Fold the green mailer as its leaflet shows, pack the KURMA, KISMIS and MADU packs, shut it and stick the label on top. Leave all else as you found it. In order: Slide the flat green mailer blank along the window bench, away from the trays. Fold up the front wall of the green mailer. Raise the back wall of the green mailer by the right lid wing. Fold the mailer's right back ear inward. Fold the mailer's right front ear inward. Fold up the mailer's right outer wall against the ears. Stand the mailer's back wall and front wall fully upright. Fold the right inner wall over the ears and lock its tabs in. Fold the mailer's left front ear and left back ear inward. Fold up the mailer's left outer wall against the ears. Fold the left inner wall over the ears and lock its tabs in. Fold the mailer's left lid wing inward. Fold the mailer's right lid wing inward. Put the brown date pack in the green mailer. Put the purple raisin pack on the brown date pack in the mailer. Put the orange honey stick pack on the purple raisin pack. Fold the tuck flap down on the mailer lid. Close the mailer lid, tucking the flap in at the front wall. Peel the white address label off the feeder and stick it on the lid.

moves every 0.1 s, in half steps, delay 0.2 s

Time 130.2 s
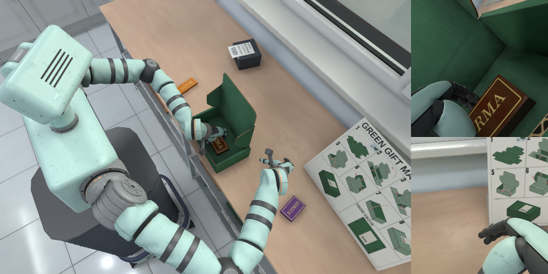C562 R554723343475574562596529504081t512491604i518586605m503586605e504675251 L502752381495599509411500455064t513499605i518423606m503423606e437692424

R521512470473524499500 L496416503
R521512468473522499500 L491418504
R521512468471522499500 L461440519496502501500
R519512468471524499500 L427462535490506500500
R517510469471522499500 L410472544486506500500
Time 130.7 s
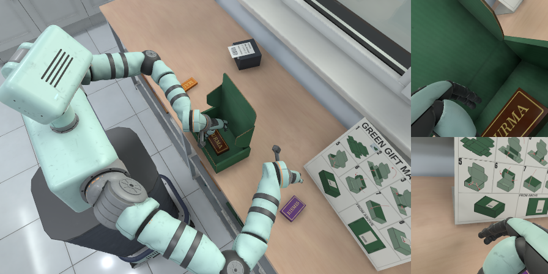C562 R562728333489589545594525475081t512492604i518586605m503586605e507673255 L501735382495599509411500455073t513504605i518418606m503417606e439684428

R514510467472522501500 L409472549486506502500
R514512465470522503500 L414472556486506502500
R514512463470520503500 L426472564484506503500
R514512463470520503500 L440472576485508505500
R512512463470520503500 L450472586485510505500
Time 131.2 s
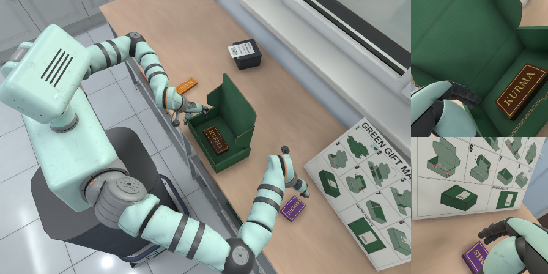C562 R568732323495598521585515450081t512492604i518586605m503586605e510674262 L479727393496600498408495460073t513504605i518418606m503417606e421681450

R512512463470520503500 L460474593482508503500
R510510466472518505500 L467476587484508503500
R504504479484512503500 L479482554
hold
R500498498
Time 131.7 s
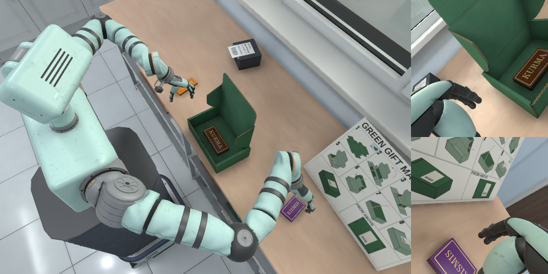C562 R572736312492600494574502432081t512492604i518586605m503586605e513676271 L466720416492598483406487470073t513504605i518418606m503417606e390671465

L500498498500500500500
hold
L498498500
hold
hold
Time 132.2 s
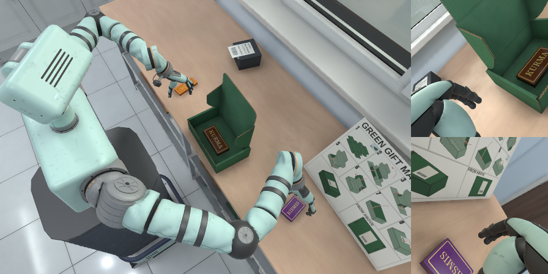C562 R572737311492599492572500431081t512492604i518586605m503586605e513676272 L465719418492598482405487470073t513504605i518418606m503417606e387670466

L498498498
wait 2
R496518499
R495538497
R495544497
R495544497 L498498498
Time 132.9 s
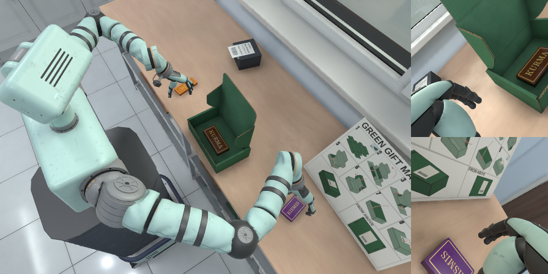C562 R572739311492599492572500431081t512492604i518586605m503586605e513677272 L465719418492598482405487470073t513504605i518418606m503417606e388670466

R495546497
R496542499
R498522498
R498504500
hold
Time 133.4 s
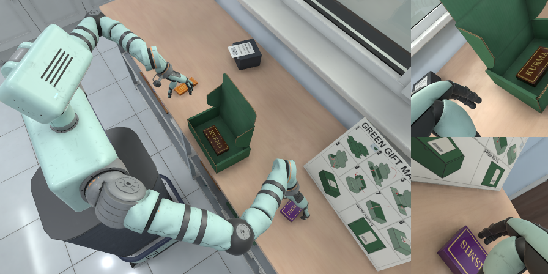C562 R571752310492599492572500431081t512492604i518586605m503586605e512684275 L465719418492598482405487470073t513504605i518418606m503417606e388670466

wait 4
R498494500
hold
hold
hold
Rt500507500i500494500m500495500
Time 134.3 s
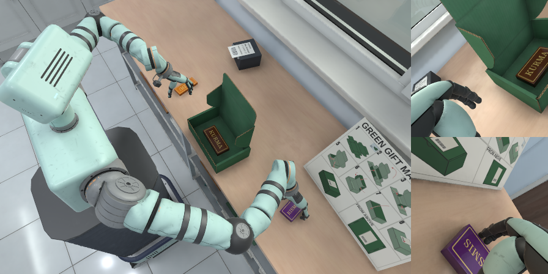C562 R571753310492599492572500431081t512492604i518586605m503586605e512684275 L465719418492598482405487470073t513504605i518418606m503417606e388670466

hold
Rt500506500i500495500m500495500
Rt500506500i500495500m500495500
Rt500507500i500495500m500495500
Ri500495500m500495500
Rt500506500i500495500m500495500
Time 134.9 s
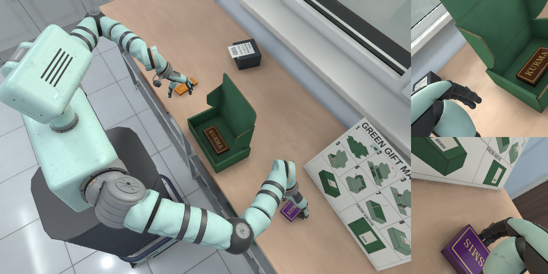C562 R572753310492599492572500431066t513500604i518578605m503580605e512684275 L465719418492598482405487470073t513504605i518418606m503417606e388670466

Rt500506500i500495500m500495500
Rt500506500i500495500m500495500
Rt500501500i500499500m500495500
Rm500498500
Rt500505500i500497500
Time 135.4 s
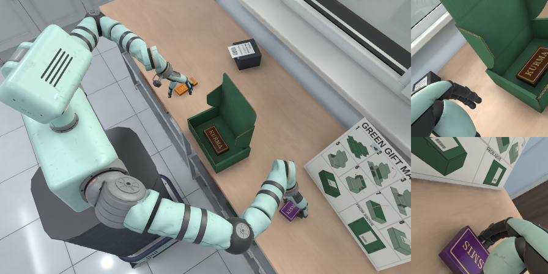C562 R572753310492599492572500431052t513507604i518572605m503572605e512684275 L465719418492598482405487470073t513504605i518418606m503417606e388670466

Rt500510500i499494500
Rt501513500i499492500m500498500
Rm500497500
Rt501512499i500492500m500496500
R496472501
R494430503
R479416506498492500500
R451432513498480500500
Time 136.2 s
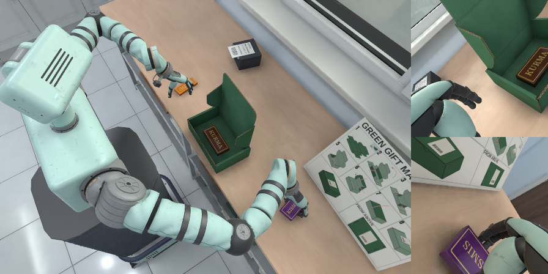C562 R571748311492599492572500431050t513509605i518572605m503572606e512683274 L465719418492598482405487470073t513504605i518418606m503417606e388670466

R427454521500472500500e495468458
R411472524500466500500e491474461
R403482525500464502500
R401486526500464502500
R401486526498462502500
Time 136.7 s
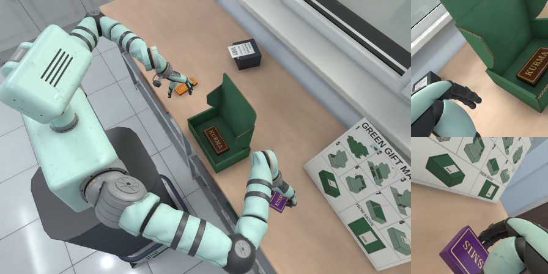C562 R554735315496599490587499450050t513509605i518572605m503572606e511673264 L465719418492598482405487470073t513504605i518418606m503417606e388670466

R399484526498462502500
R402484530500464502500
R407486537500464502500
R416488552500464502500
R425488568500466502500
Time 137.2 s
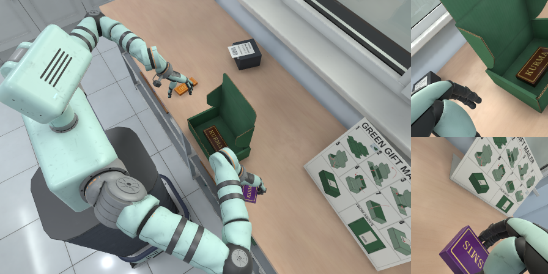C562 R528731323499599489599499483050t513509605i518572605m503572606e509671258 L465719418492598482405487470073t513504605i518418606m503417606e388670465

R431490579500468502500
R436490585500468500500
R436488585500468500500 L498498500
R435488583500468502500t500511499
R435488583500468502500
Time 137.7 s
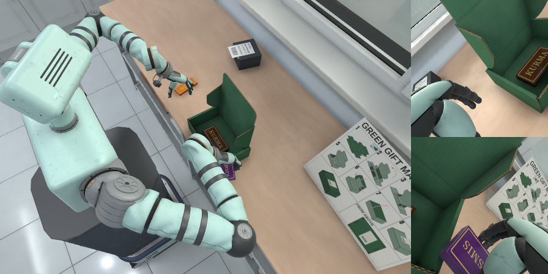C562 R508729343502599489599499515050t513509605i518572605m503572606e513679273 L465719418492598482406487470073t513504605i518418606m503417606e388670465

R435488583500468500500
R437488582502468500500
R435490583502468502500
R450490562502476502500
R476494527e490514526
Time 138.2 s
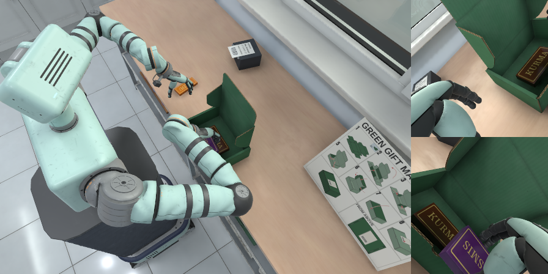C562 R491727366505599490589500545050t513509605i518572605m503572606e513683299 L465719418492598482405487470073t513504605i518418606m503417606e388670465

R494496503
hold
hold
R500498498500498500500
R502498502
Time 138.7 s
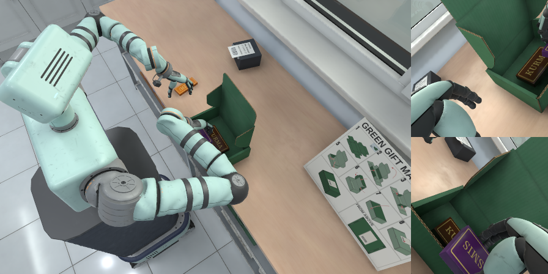C562 R486726373506599491586500552050t513509605i518572605m503572606e511686307 L465719418492598482405487470073t513504605i518418606m503417606e388670466

R520506511
R540516521
R551522525
R551524525
R544530521
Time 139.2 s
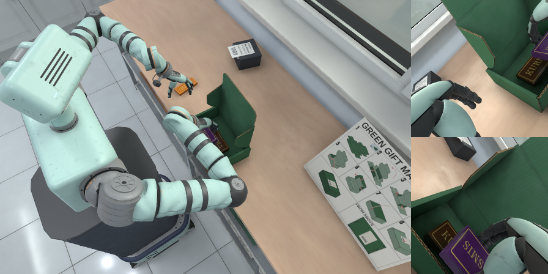C562 R492729376505599490585500552050t513509605i518572605m503572606e511688306 L465719418492598482405487470073t513504605i518418606m503417606e388670466

R536538518
R518548511
R504552501
R502538498
R500520498
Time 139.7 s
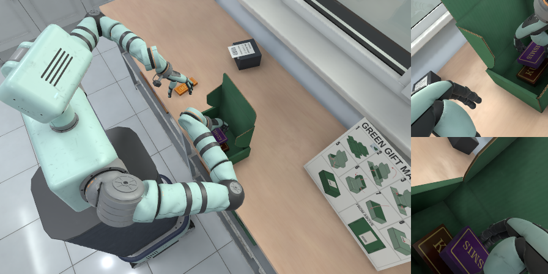C562 R502741382505599490585500552050t512509605i518572605m503572606e509692304 L465719418492598482405487470073t513504605i518418606m503417606e388670466

R498512498
R498510498
hold
hold
hold
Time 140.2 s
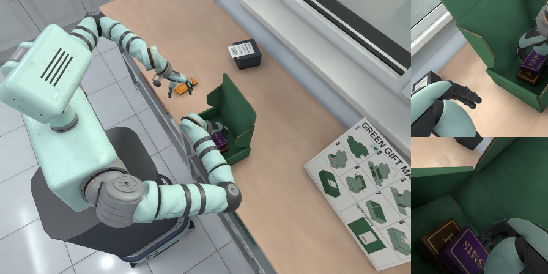C562 R502747381506599491585500552050t512509605i518572605m503572606e507696304 L465719418492598482405487470073t513504605i518418606m503417606e388670466

hold
hold
R499498496
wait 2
R500498498t500508499i500494499 L501504516502516500500i500499500
Rt500503500i500498500m500499500 L502512536504532497500m500501500
Rt500499500i500501500m500501500 L502516544503536495500
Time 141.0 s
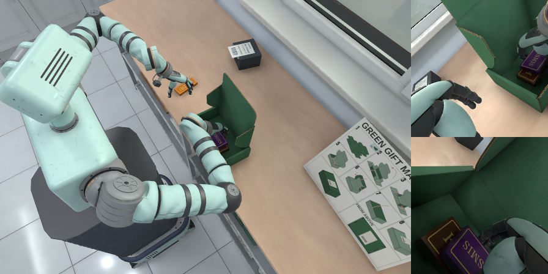C562 R502747381506599491585500552050t512509605i518572605m503572606e507696303 L465720419492598482405487472073t513504605i518418606m503417606e388670466

Rt500499500i500502500m500502500 L501516542503536495500i500501500
R498500498t500498500i500502500m500502500 L501514540505536495500
Rt500498500i500502500m500503500 L501514540505538495500
R500498498t500493500i500505500m500506500 L501516538503538495500
R500492498t500491500i500507500m500507500 L501516538503536493500
